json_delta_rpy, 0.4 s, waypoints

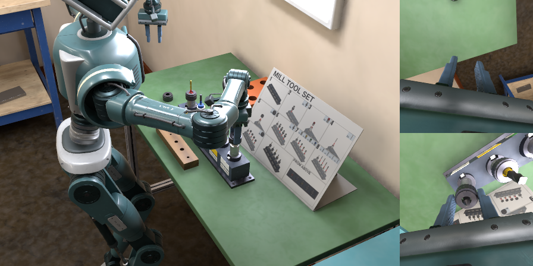R 425 -178 984, 0 0 -100, 5 100 0, 41. L 258 449 1027, -1 0 -100, -95 30 1, 34. Base. Camera 35 -1441 2014, 17 77 -61, 98 -21 0

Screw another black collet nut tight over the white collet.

{"right": {"position": {"x": -0.9, "y": 0.9, "z": -15.3}, "grip": 0.28}, "left": {"position": {"x": -0.3, "y": -0.2, "z": 0.0}, "rotation": {"roll": -0.1, "pitch": 0.1, "yaw": 0.0}}}
